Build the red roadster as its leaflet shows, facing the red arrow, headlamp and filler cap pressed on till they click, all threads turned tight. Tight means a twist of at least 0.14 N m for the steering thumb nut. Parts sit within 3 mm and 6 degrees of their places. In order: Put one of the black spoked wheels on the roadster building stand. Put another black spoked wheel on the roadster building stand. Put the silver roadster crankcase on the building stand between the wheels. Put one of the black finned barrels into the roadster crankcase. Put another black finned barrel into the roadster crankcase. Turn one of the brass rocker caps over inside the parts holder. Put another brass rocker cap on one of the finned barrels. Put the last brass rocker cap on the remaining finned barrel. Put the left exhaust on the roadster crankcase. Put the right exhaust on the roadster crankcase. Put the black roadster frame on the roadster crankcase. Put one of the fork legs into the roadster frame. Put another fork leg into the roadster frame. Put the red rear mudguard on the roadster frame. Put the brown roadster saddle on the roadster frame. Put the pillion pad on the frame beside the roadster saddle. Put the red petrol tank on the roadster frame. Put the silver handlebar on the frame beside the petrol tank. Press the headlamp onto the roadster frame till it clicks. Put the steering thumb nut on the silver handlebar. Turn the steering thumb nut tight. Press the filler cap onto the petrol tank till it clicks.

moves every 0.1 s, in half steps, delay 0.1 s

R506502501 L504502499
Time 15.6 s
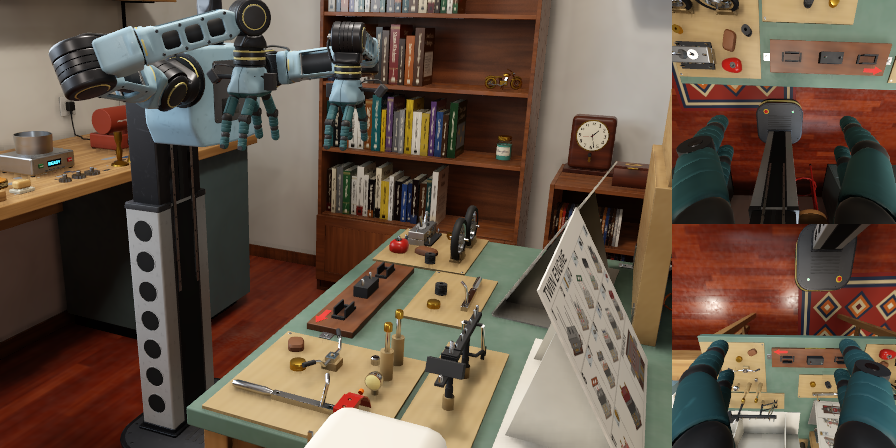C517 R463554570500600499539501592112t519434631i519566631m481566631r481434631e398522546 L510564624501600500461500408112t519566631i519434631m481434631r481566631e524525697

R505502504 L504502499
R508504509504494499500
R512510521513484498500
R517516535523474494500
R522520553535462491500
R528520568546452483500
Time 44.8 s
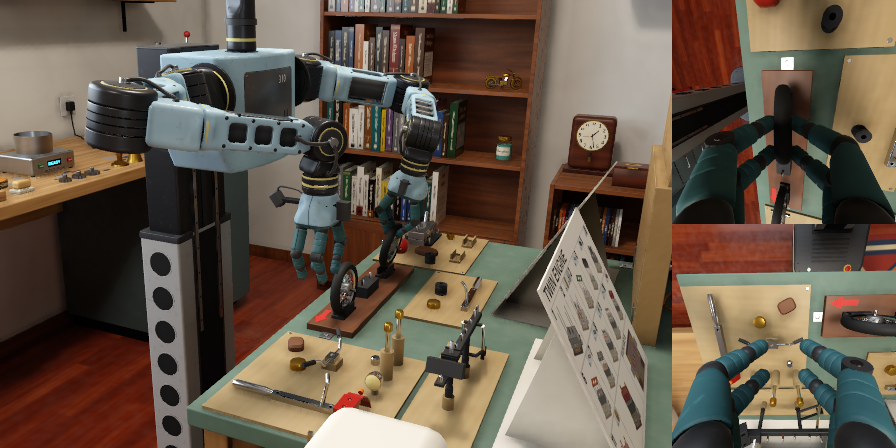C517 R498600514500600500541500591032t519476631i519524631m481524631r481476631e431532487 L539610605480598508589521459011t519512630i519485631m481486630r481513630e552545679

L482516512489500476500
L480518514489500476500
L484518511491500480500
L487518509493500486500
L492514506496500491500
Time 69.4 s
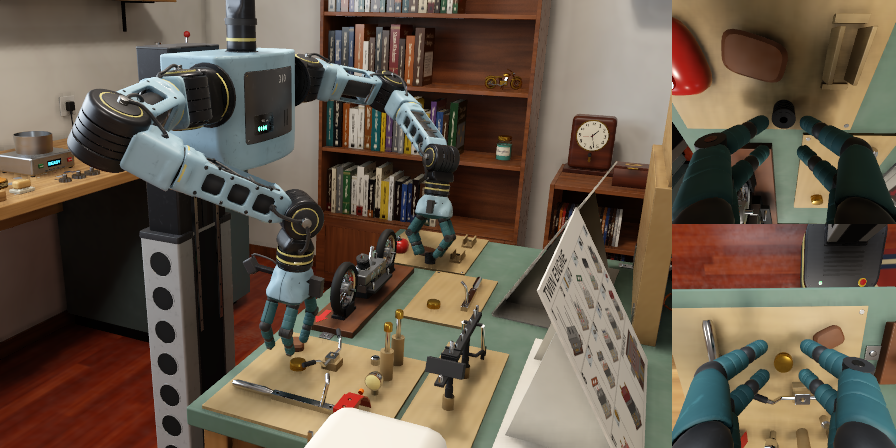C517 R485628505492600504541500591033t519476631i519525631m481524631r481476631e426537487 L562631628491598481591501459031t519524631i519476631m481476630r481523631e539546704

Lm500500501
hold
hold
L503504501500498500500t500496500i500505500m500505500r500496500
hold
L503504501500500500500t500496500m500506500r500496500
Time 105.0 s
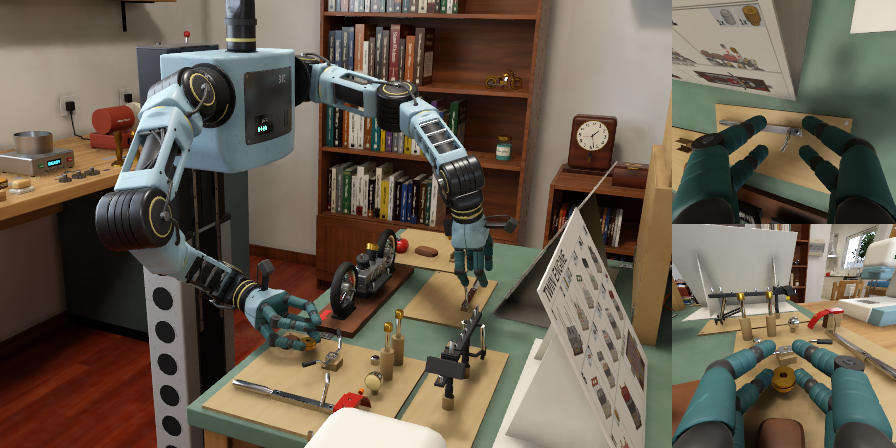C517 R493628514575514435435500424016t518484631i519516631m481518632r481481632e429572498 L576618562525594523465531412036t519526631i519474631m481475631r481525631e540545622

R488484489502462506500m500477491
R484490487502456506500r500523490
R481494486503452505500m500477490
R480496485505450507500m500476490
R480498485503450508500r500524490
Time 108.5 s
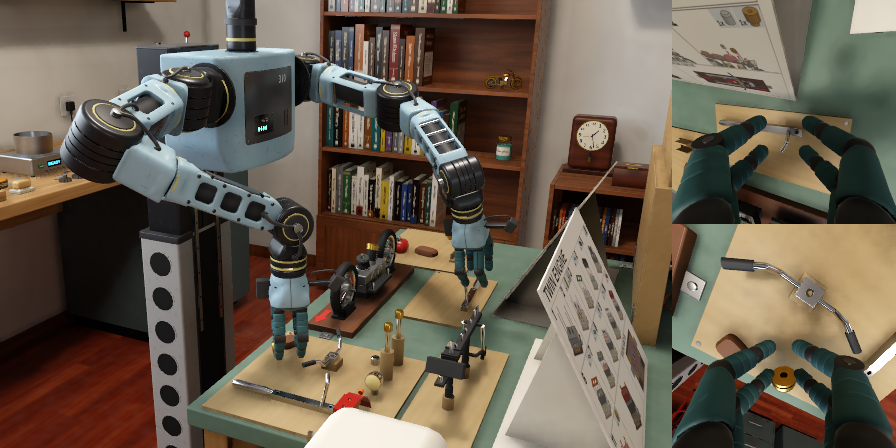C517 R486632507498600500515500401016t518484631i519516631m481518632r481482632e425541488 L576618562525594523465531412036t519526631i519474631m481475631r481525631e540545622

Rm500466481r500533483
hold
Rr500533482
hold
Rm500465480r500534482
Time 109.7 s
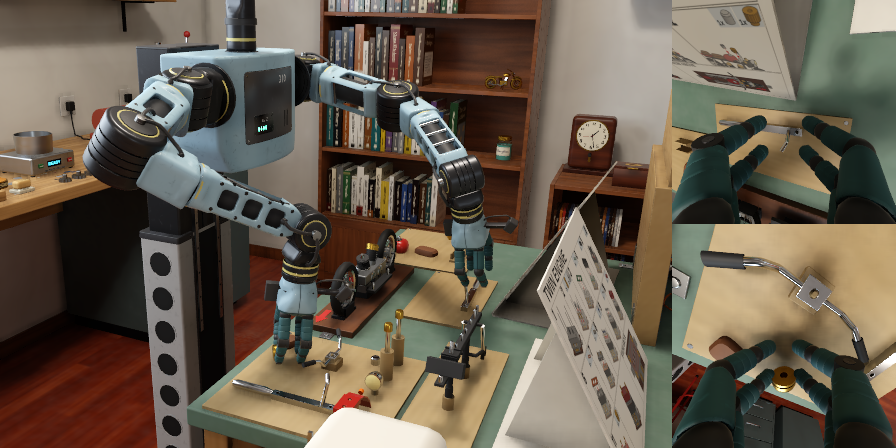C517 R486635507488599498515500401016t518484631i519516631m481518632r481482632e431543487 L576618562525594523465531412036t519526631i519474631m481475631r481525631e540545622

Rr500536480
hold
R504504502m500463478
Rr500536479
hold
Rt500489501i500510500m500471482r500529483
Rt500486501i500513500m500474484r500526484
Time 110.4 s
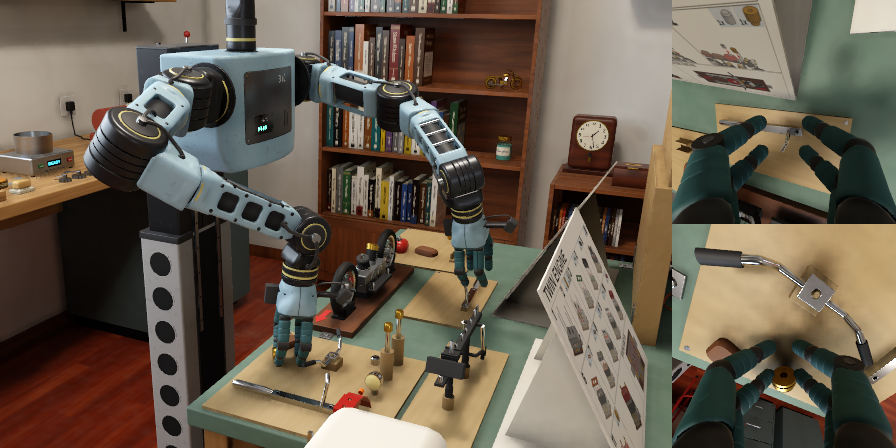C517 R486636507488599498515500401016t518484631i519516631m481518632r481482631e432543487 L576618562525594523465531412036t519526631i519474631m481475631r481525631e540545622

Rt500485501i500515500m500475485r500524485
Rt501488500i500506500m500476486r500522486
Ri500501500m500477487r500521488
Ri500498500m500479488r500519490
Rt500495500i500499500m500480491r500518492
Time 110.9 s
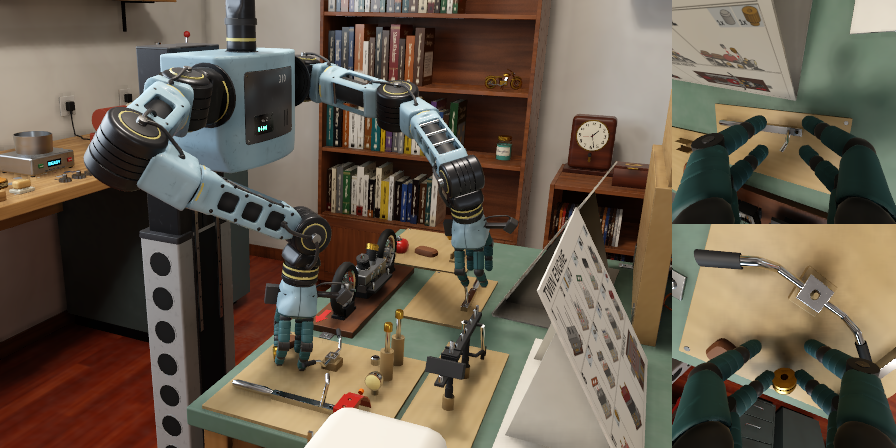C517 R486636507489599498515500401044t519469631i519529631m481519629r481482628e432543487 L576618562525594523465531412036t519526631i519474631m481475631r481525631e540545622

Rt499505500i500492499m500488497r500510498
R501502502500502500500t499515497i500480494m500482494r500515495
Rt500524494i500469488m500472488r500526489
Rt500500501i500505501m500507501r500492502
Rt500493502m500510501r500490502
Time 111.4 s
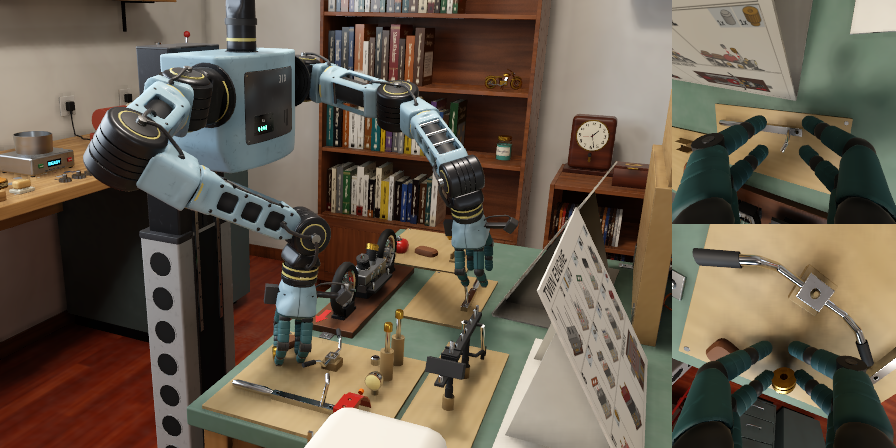C517 R486636507489599498515500401007t519484627i519508625m481518630r481482629e431543487 L576618562525594523465531412036t519526631i519474631m481475631r481525631e540545622

R504502502t500489503m500511501r500489502
Rt500496501m500507501r500493501
Rm500502501r500498501
Rr500501500
Rm500498500
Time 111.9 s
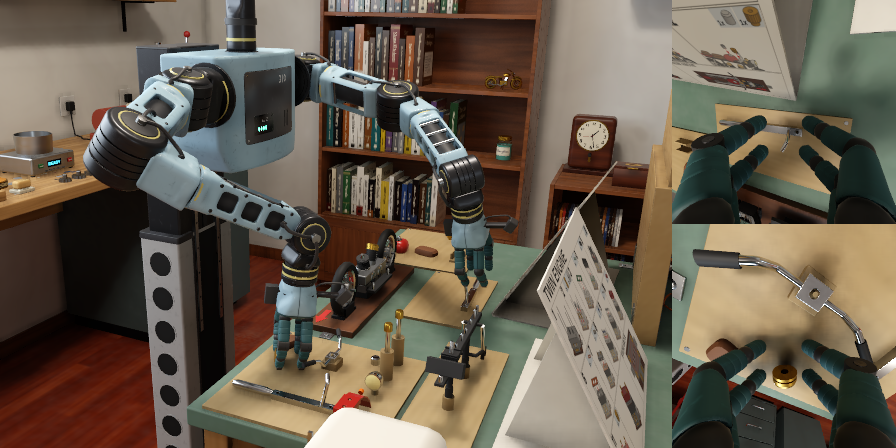C517 R486636507489599498514500401036t519474631i519526631m481528631r481472631e431543487 L576618562525594523465531412036t519526631i519474631m481475631r481525631e540545622

R502498503
R502486503499500498500m500499500
R501476502500500490500
R500472500503498476500
R497474499506498462500
R496478501507500454500
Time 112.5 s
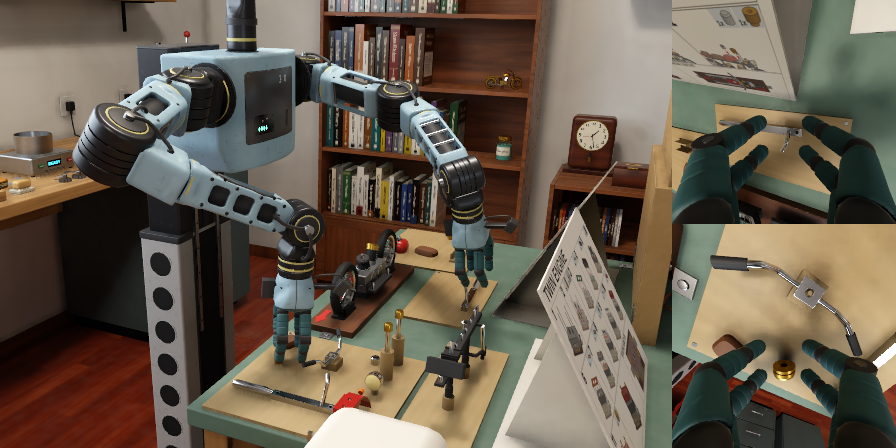C517 R486633507493600498515499401037t519473631i519526631m481527631r481473631e427542487 L576618562525594523465531412036t519526631i519474631m481475631r481525631e540545622

R494482502508500451500
R494484502509500450500
R496488501508498448500e394478547 Le484506480
R497490502508500448500
R495494503508500448500
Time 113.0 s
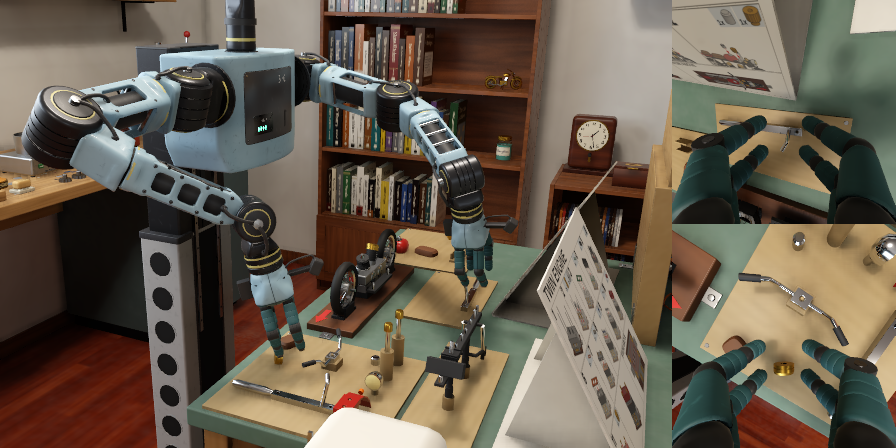C517 R485628506529596504515499401037t519473631i519527631m481527631r481473631e408537493 L576618562525594523465531412036t519526631i519474631m481475631r481525631e540545622

R496496508511498449500
R495500511511498449500
R497502514511498449500
R498504508508500451500e508460497
R498504504505502458500e541446474
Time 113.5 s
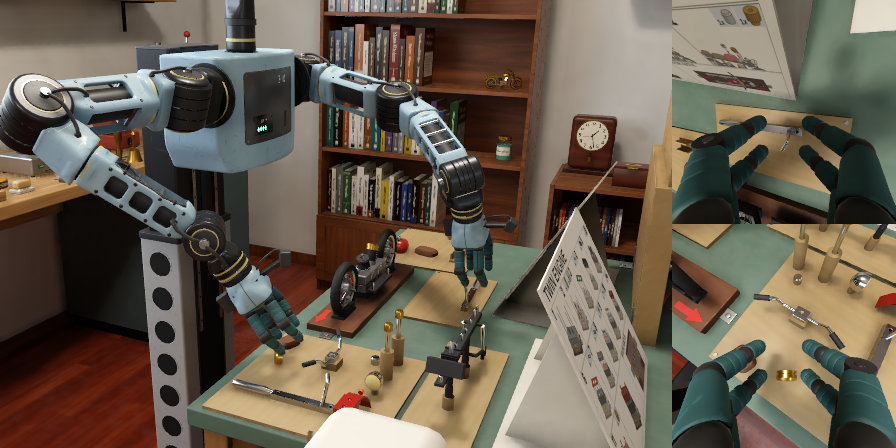C517 R484626507560579511516501401037t519473631i519527631m481527631r481473631e395534501 L576618562525594523465531412036t519526631i519474631m481475631r481525631e540545622

R499504503503502466500
R503506508502502472500e554468465
R502506511503502469500
R497506507506500462500
R493508505505500455500
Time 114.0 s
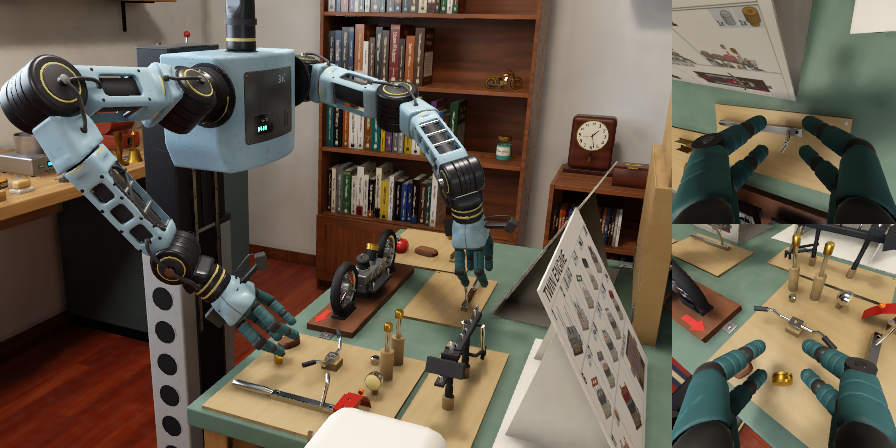C517 R483626506577563512515500401037t519473631i519527631m481527631r481473631e401526497 L576618562525594523465531412036t519526631i519474631m481475631r481525631e540545622

R491508504508500451500
R491510504508500448500
R494510502508500448500
R494512502506500449500
R496512501508500451500
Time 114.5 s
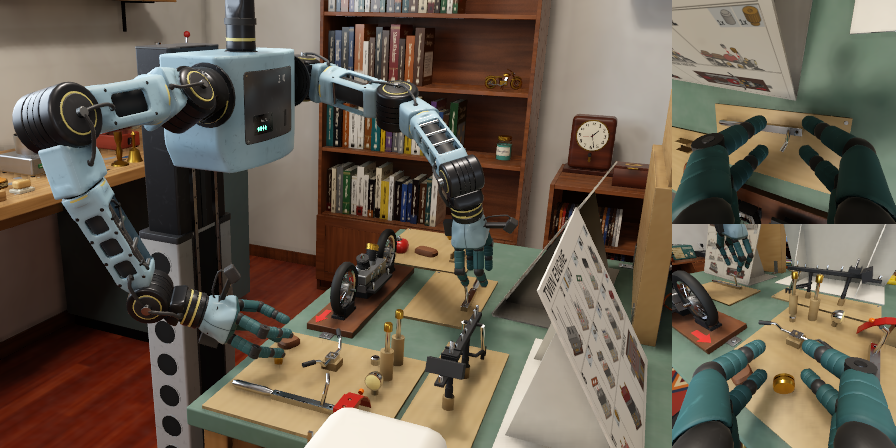C517 R481627506593533515515500401037t519473631i519527631m481527631r481473631e406534494 L576618562525594523465531412036t519526631i519474631m481475631r481525631e540545622

R496510501506500459500
R500506500503500473500
hold
hold
hold
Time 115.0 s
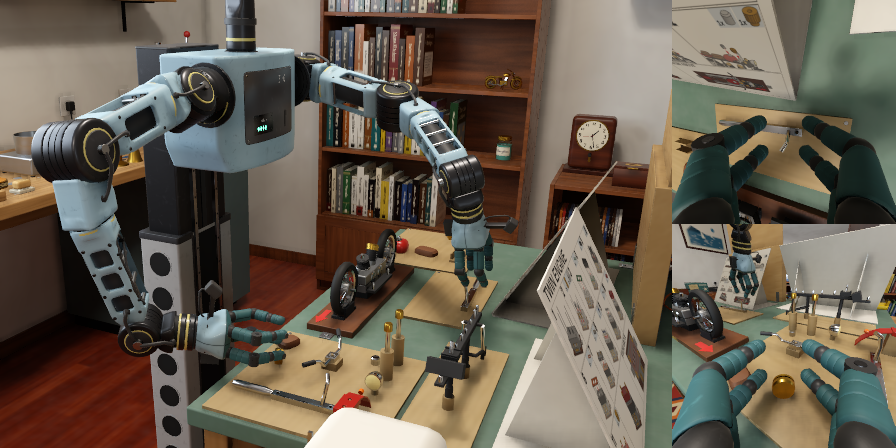C517 R480627506598512516516500401037t519473631i519527631m481527631r481473631e412545492 L576618562525594523465531412036t519526631i519474631m481475631r481525631e540545622

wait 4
R501500502
hold
hold
hold
R505512504t500501500i500499500m500499500r500501500
R505522504t500502500i500498500m500497500r500503500
R505526504500502500500t500501500i500500501m500499500r500501500
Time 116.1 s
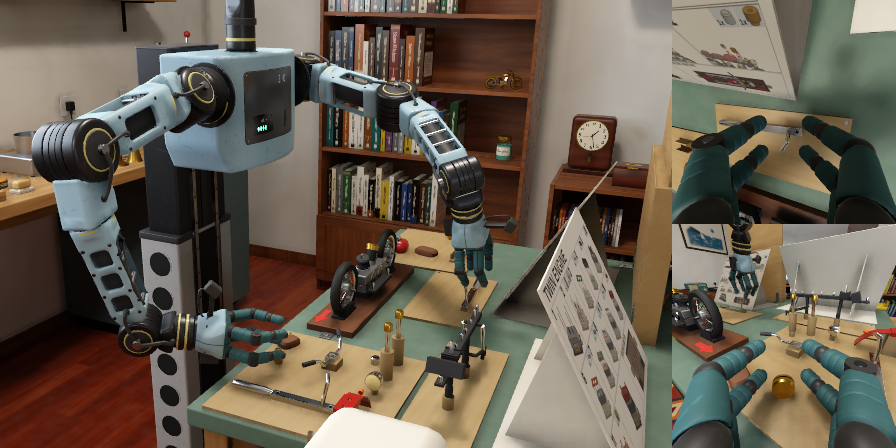C517 R480627506598512516516500401037t519473631i519527631m481527631r481473631e413545492 L576618562525594523465531412036t519526631i519474631m481475631r481525631e540545622

R504524502t500502500i500498500m500497500r500503500
R502516503t500501500i500499500m500500499r500501500
Rt500500501i500499500m500501500
Rt500499500m500501500
hold
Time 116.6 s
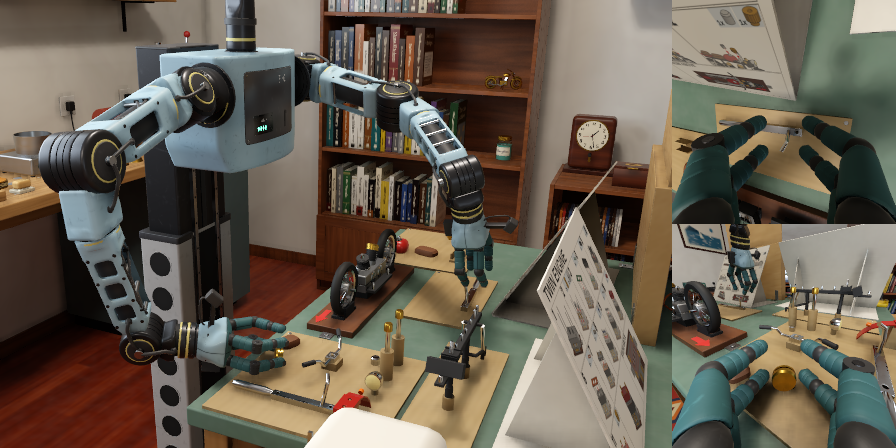C517 R481631506598512515515500401033t519476631i519525631m481525631r481475631e414549492 L576618562525594523465531412036t519526631i519474631m481475631r481525631e540545622

hold
R503502501501500502500t500505500i500495500m500490500r500505500
R503504501t500510500
Rt500505500i500495500m500495500r500505500
R503504501498500501500t500505500i500495500m500496500r500505500
Rt500503500i500495500m500500499r500501500
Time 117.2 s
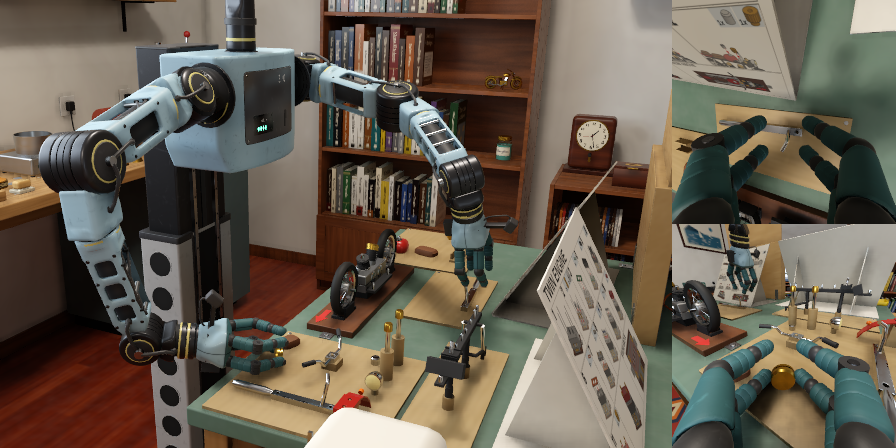C517 R481632506598512515515501401022t519482631i519520631m481519631r481479631e414549492 L576618562525594523465531412036t519526631i519474631m481475631r481525631e540545622

R503502501500500500500t500502499i500497499m500496499r500504499
R503502501500500500500t500504498i500494498m500491497r500508497
R504500502498500501500r500509497
hold
R504500502500500500500
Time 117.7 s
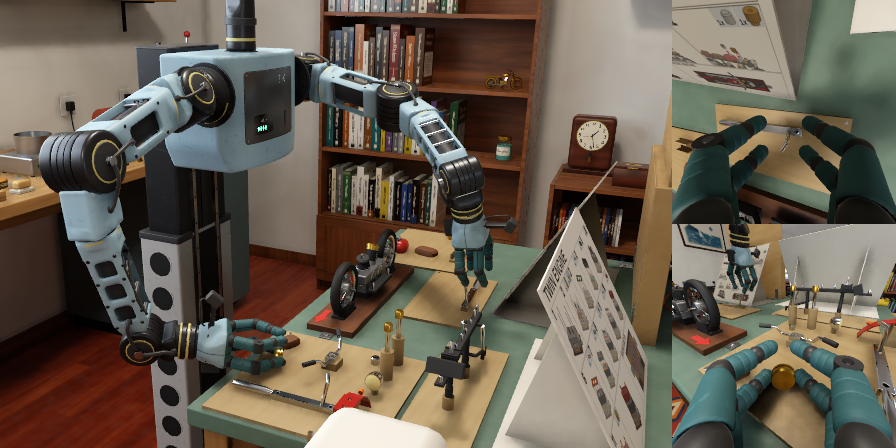C517 R481632506598513515515500401011t519487629i519513630m481518631r481480631e414549492 L576618562525594523465531412036t519526631i519474631m481475631r481525631e539545622

hold
R501502502
R501502502
hold
hold
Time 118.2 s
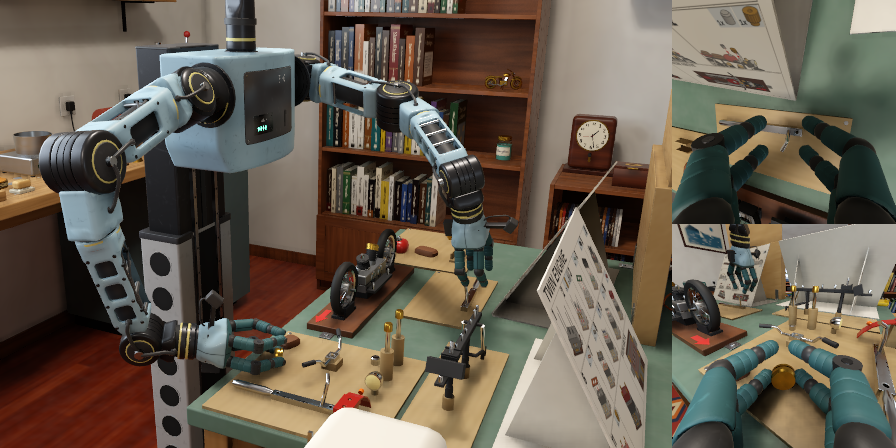C517 R481632506598512515515500401009t519487629i519512629m481518631r481480631e414549492 L576618562525594523465531412036t519526631i519474631m481475631r481525631e540545622

R504496502
R504492502
R504482502499500506500
R506474501498500511500
R509470503496500522500
R511474505494500533500
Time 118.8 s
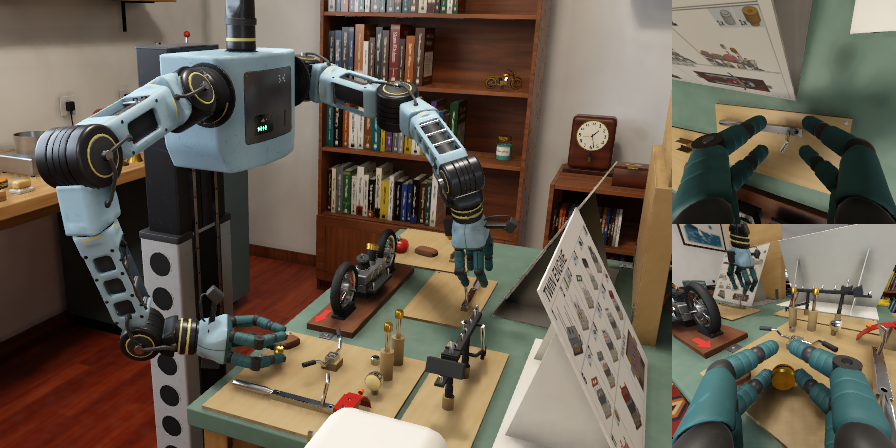C517 R481630506598515515515500401009t519487629i519512629m481518631r481480631e413546492 L576618562525594523465531412036t519526631i519474631m481475631r481525631e540545622

R512478506493500543500
R515480507493500546500
R515482507492500549500
R517484508492500549500
R518486512492500549500
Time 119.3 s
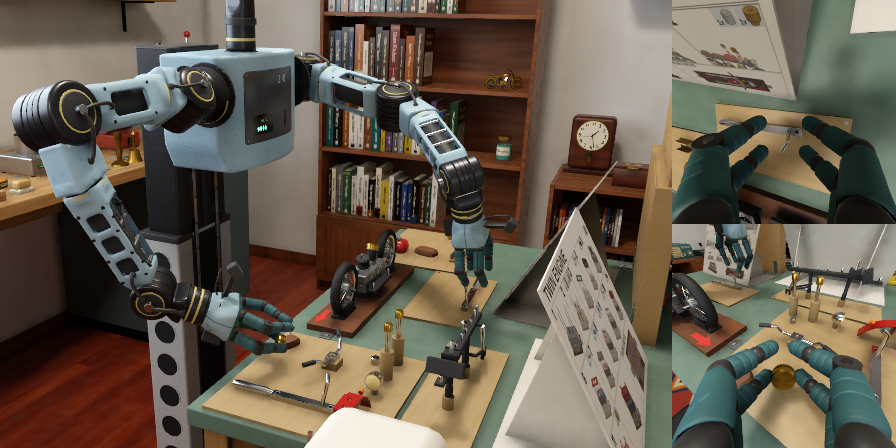C517 R483625507590540514515500401009t519487629i519512629m481518631r481480631e406532494 L576618562525594523465531412036t519526631i519474631m481475631r481525631e539545622

R519488514492498549500e475466520
R520490522495496549500e467488523
R518490522495496552500e454514529
R517490517492498552500e468524520
R518492512489502551500
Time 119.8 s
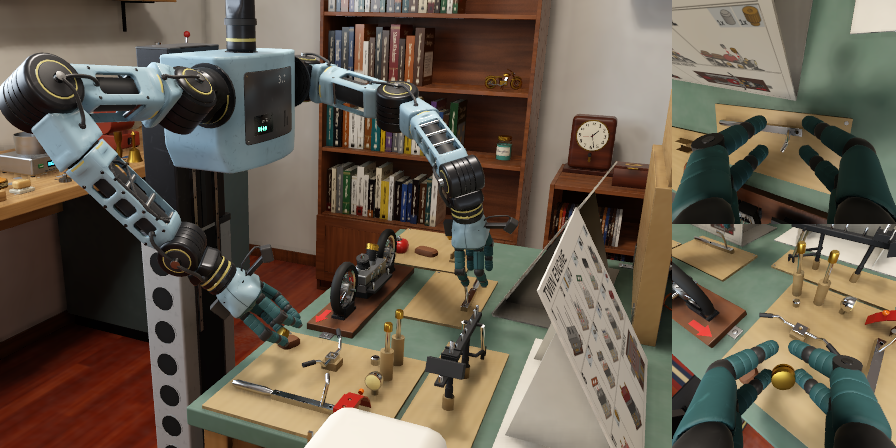C517 R485623508572568513517502401009t519487629i519512629m481518631r481480631e398526499 L576618562525594523465531412036t519526631i519474631m481475631r481525631e540545622

R520492511488502550500
R518492509491502550500
R517492508491502550500
R516492509492500552500
R514492510492500552500
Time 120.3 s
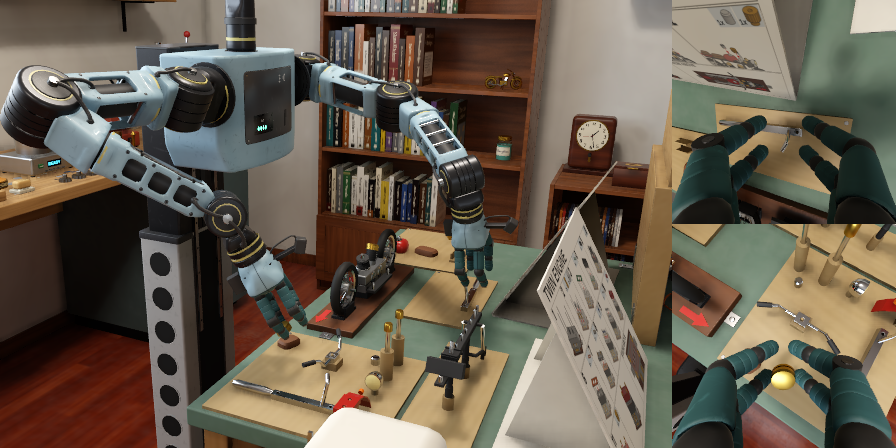C517 R487621508545589507515500401009t519487629i519512629m481518631r481480631e400531497 L576618562525594523465531412036t519526631i519474631m481475631r481525631e539545622

R514492510492500552500
R516494509492500549500
R515492511493498546500
R517482517495496532500
R522470531499490516500
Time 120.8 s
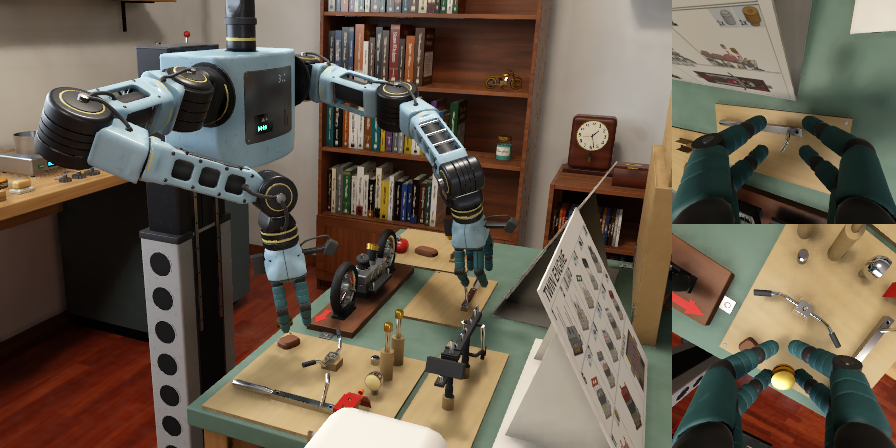C517 R488620509513599502515500401009t519487629i519512629m481518631r481480631e414537490 L576618562525594523465531412036t519526631i519474631m481475631r481525631e540545622

R530460557503482501500
R542454583507472493500
R553454605509466489500
R561456616511464488500
R563464619512462489500
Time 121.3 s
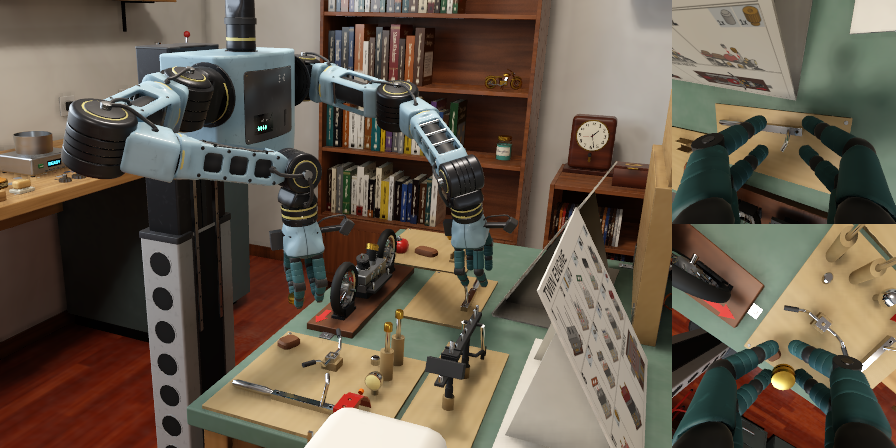C517 R494612520510599504528501404009t519487629i519512629m481518631r481480631e424540488 L576618562525594523465531412036t519526631i519474631m481475631r481525631e540545622

R563470619514460488500
R562476622516458489500
R565480626518456488500e578518504
R567482629518456488500e587514510
R568484630518456488500
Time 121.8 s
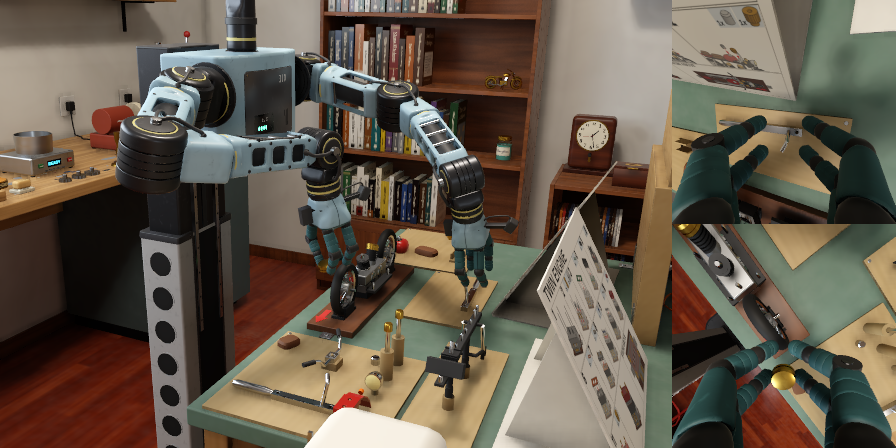C517 R504606541514598515550505414009t519487629i519512629m481518631r481480631e442545487 L576618562525594523465531412036t519526631i519474631m481475631r481525631e540545622

R566486627516458489500
R561490621516462489500
R552502600513468491500
R541516581510478493500
R530532557507486495500
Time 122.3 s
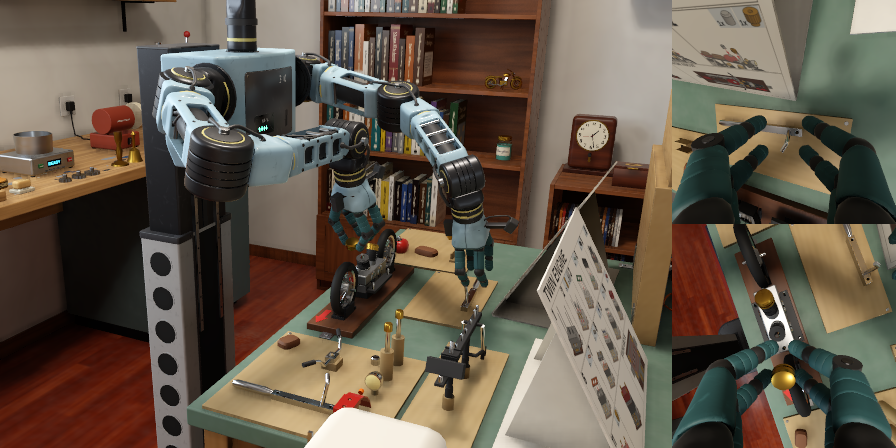C517 R517602568515594530574509434009t519487629i519512629m481518631r481480631e464550494 L576618562525594523465531412036t519526631i519474631m481475631r481525631e540545622

R522542539
R513536523
hold
hold
hold
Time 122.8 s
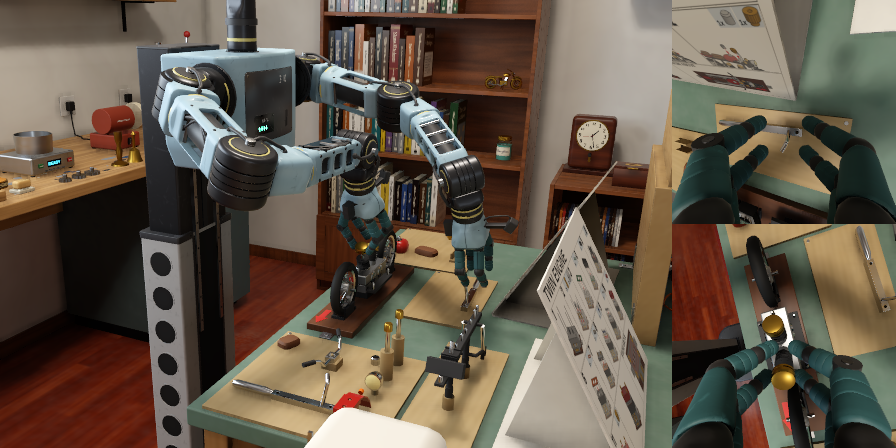C517 R521608576515593534579510439009t519487629i519512629m481518631r481480631e471554498 L576618562525594523465531412036t519526631i519474631m481475631r481525631e539545622

R503504501
hold
R503504501499496498500
R499504503496474491500
R496506505493452483500e476490483
R497510507493454483500
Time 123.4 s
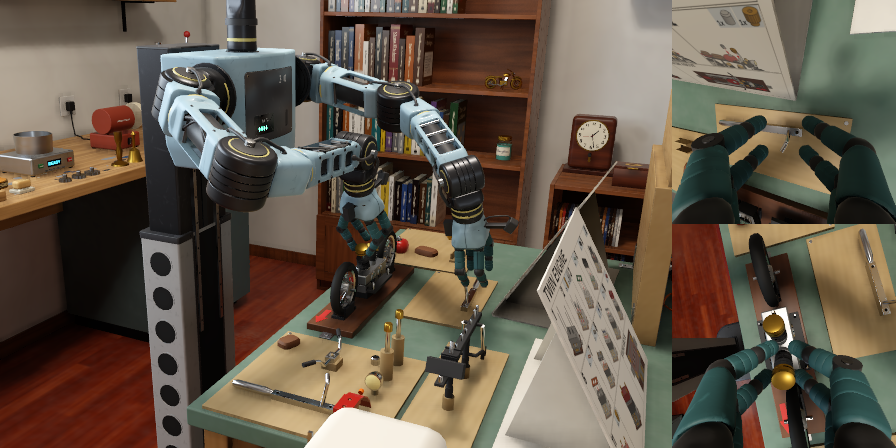C517 R521608576515593534582507444009t519487629i519512629m481518631r481480631e470554498 L576618562525594523465531412036t519526631i519474631m481475631r481525631e539545622

R500514507
R503516508
R503518508499496498500
R505516507500498500500
R505514507
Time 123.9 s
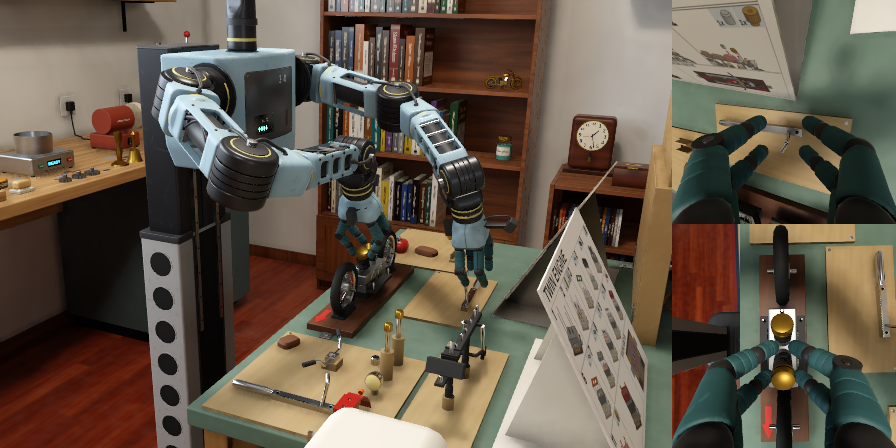C517 R521610577516593534591500458009t519487629i519512629m481518631r481480631e471554498 L576618562525594523465531412036t519526631i519474631m481475631r481525631e539545622

hold
hold
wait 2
Rt500499501i500501500m500493498r500507498
Rt500494501i500506501m500499499r500502499
Rt500489502i500511502m500505500r500496500
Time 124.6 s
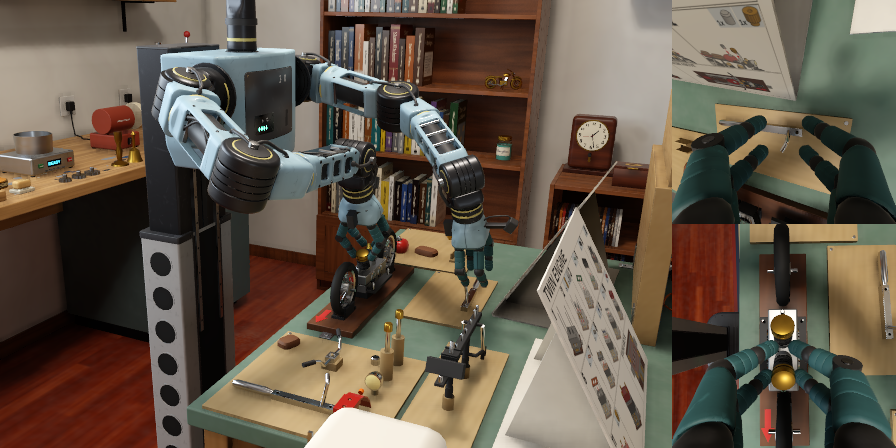C517 R521612577515593534591500459009t519487629i519512629m481518631r481480631e471555499 L576618562525594523465531412036t519526631i519474631m481475631r481525631e539545622

Rt500489501i500512502m500507500r500494500
Ri500509501m500507500
hold
Rm500502500r500499500
hold
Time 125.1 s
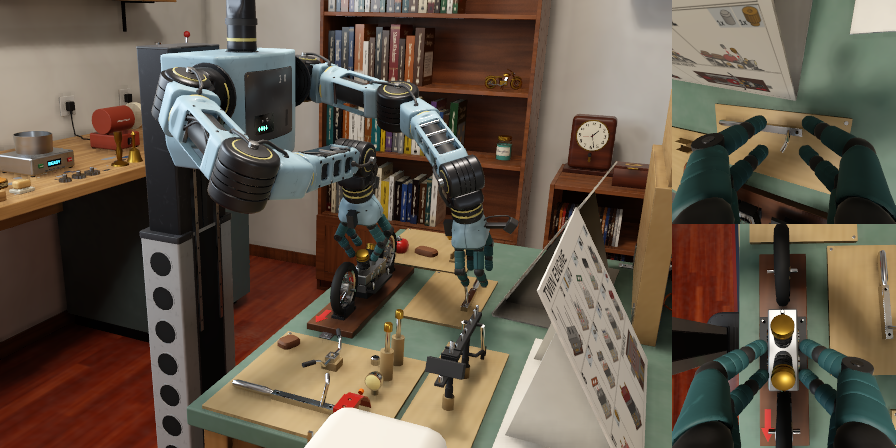C517 R521612577515593534591500459034t519475631i519525631m481525631r481475631e471555499 L576618562525594523465531412036t519526631i519474631m481475631r481525631e539545622

hold
R503502501500502500500
hold
R501500502500500500500
R499488496
R498472489
R494462480500498500500
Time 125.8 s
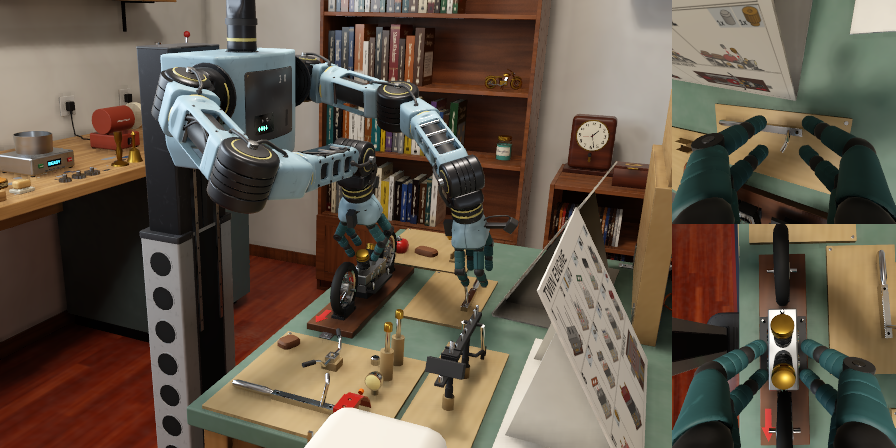C517 R521611577516593534591500458035t519475631i519525631m481526631r481474631e471555498 L576618562525594523465531412036t519526631i519474631m481475631r481525631e539545622

R488458469498496501500
R483468451496484501500
R477478428493470500500
R468492401488454501500e406462455
R461502376484442499500e390460457
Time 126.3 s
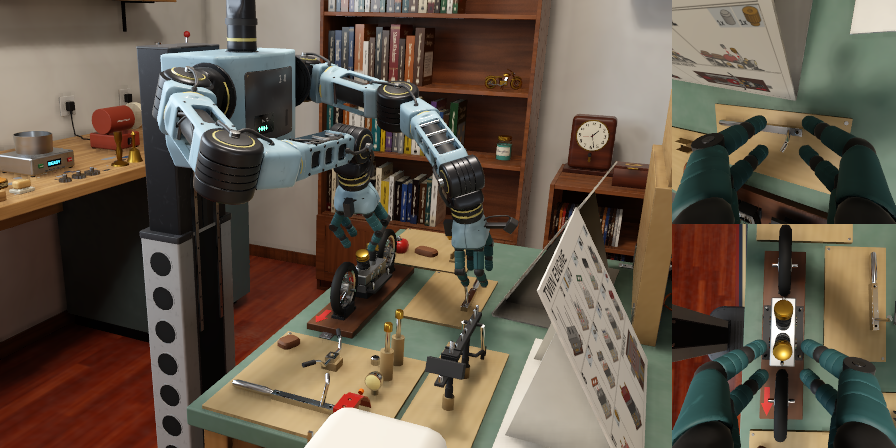C517 R518604570514593534594499465035t519475631i519525631m481526631r481474631e465550494 L576618562525594523465531412036t519526631i519474631m481475631r481525631e539545622

R453508358483434500500
R452510349480430499500
R448512344480428499500
R448512344480426499500
R447514342478426500500
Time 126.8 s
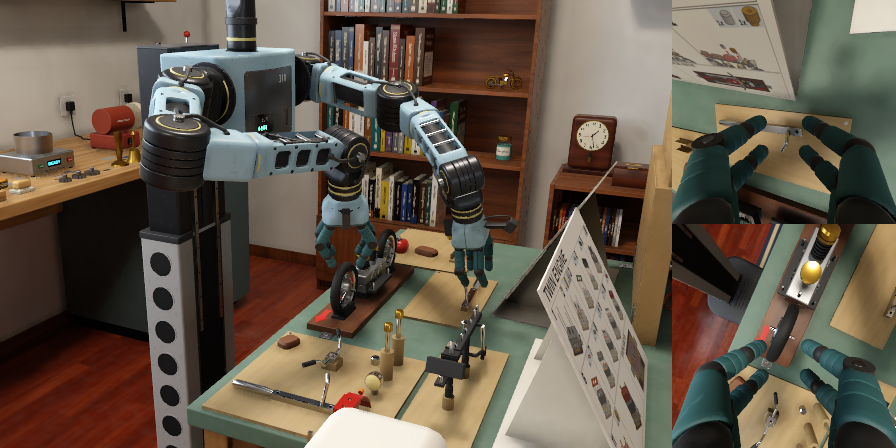C517 R509605542503596527600495506035t519475631i519526631m481526631r481474631e446544488 L576618562525594523465531412036t519526631i519474631m481475631r481525631e539545622

R447516342478424500500
R447524342478424500500
R447532345480424499500
R448544347482426495500
R448552351484430491500
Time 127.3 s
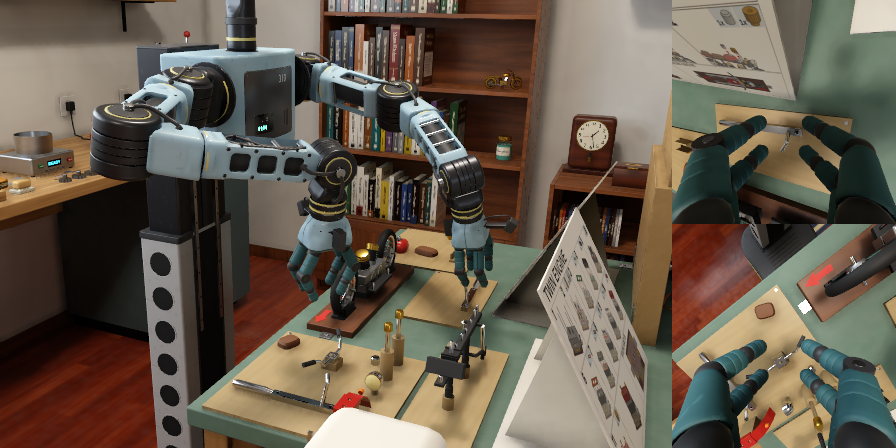C517 R498608511495599513584497554035t519475631i519526631m481526631r481474631e430540487 L576618562525594523465531412036t519526631i519474631m481475631r481525631e540545622

R451558359485432489500
R453562372488438489500
R461556394489446491500
R470548418490458492500
R482544449492472496500
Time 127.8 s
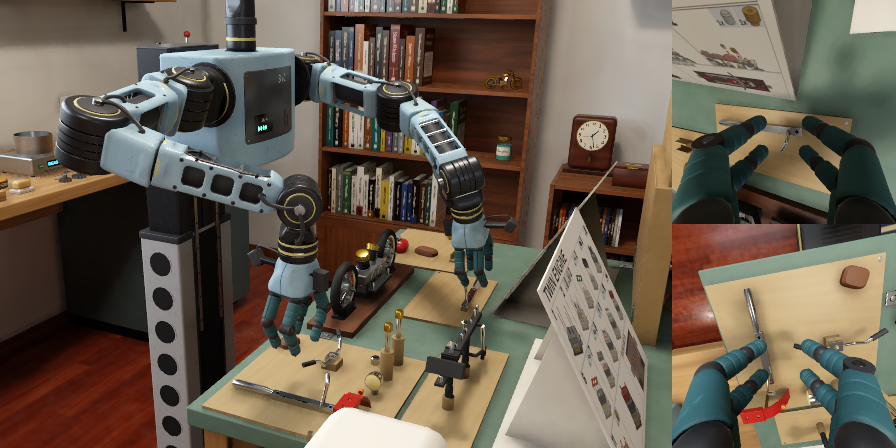C517 R489618484498600504552498585035t519475631i519526631m481526631r481474631e419538489 L576618562525594523465531412036t519526631i519474631m481475631r481525631e540545622

R490540471
R496532488
hold
hold
hold
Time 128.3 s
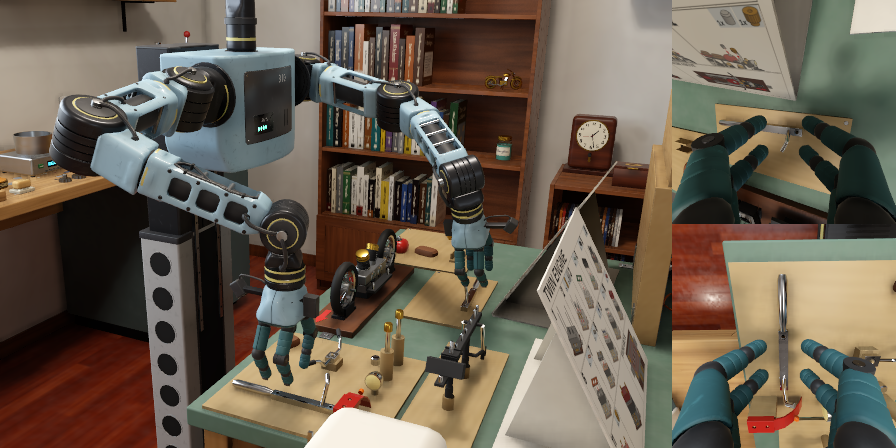C517 R486625477500600500541500591035t519475631i519526631m481526631r481474631e418539489 L576618562525594523465531412036t519526631i519474631m481475631r481525631e540545622

hold
L500520507t500501500m500501500
L498536508t500499500i500502499m500503499r500497499
L500552510t500498500i500502500m500501500r500499500
L500558510t500499500m500502500r500498500
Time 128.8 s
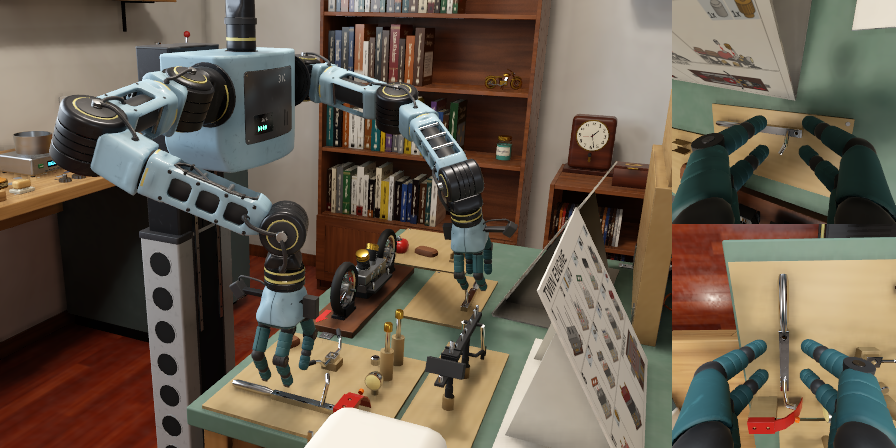C517 R486625477500600500541500591035t519475631i519526631m481526631r481474631e418539489 L576621562525594523465531412035t519526631i519475630m481476631r481524631e539546622

L498560508i500502500m500502500r500498500
L499556506t500499500
L499548506m500502500r500498500
L499538506i500499500m500499500r500501500
hold
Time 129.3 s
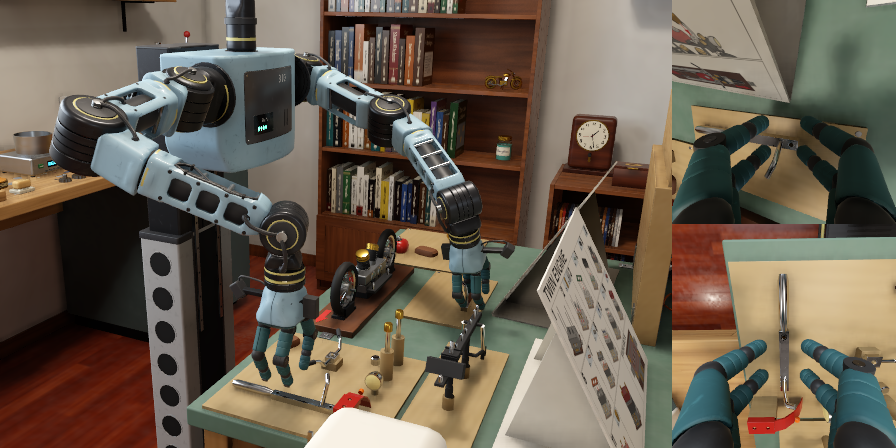C517 R486625477500600500541500591035t519475631i519526631m481526631r481474631e418539489 L576632563525594523465531412031t519524631i519477630m481478631r481522631e535553619

L499512506
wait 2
Lr500502500
Lr500502501
L500504507t500495501i500505501m500506500r500496501
L500506507502500499500t500489501i500511501m500511501r500490501
L500510507t500489500i500511500m500511500r500490500
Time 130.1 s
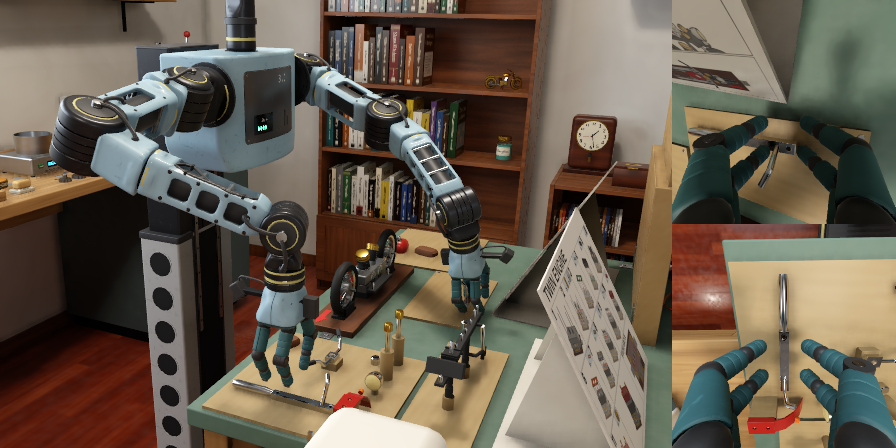C517 R486625477500600500541500591035t519475631i519526631m481526631r481474631e418539489 L575634563525594523465531412031t519523631i519476631m481477631r481522631e533554618

L500510507t500500499i500502499m500502499r500498499
Lt500501498i500503497m500507496r500494497
Lt500498497i500507496m500514494r500488495
Lt500494497i500510495m500516493r500486495
Lm500516494
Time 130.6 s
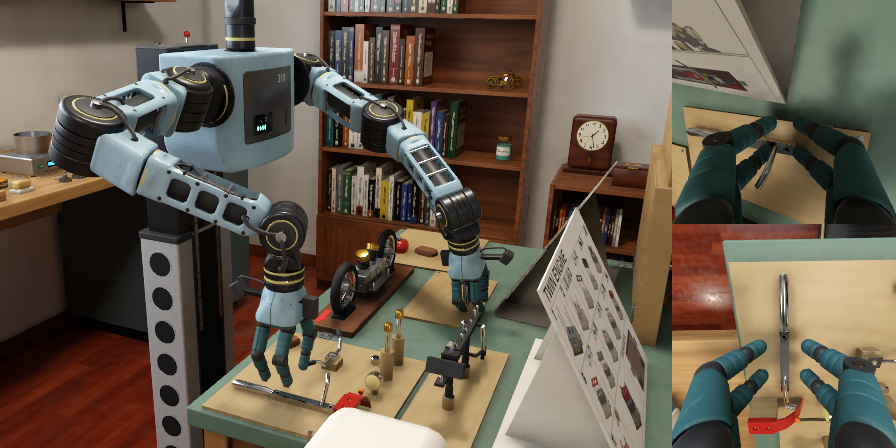C517 R486625477500600500541500591035t519475631i519526631m481526631r481474631e418539489 L575634563525594523465531412016t519517630i519485630m481480631r481518630e531555616

Li500504498
hold
L501502509
L498488508
L491474508
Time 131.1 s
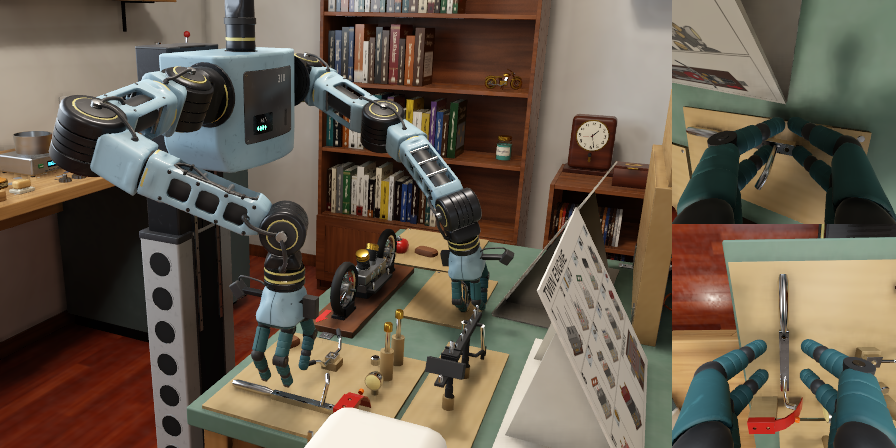C517 R486625477500600500541500591035t519475631i519526631m481526631r481474631e418539489 L575634563525594523465531412001t519511627i519493626m481480631r481517630e531555616

L467464505499502498500
L439460506
L404460508500502500500
L381458511
L367458511501502502500
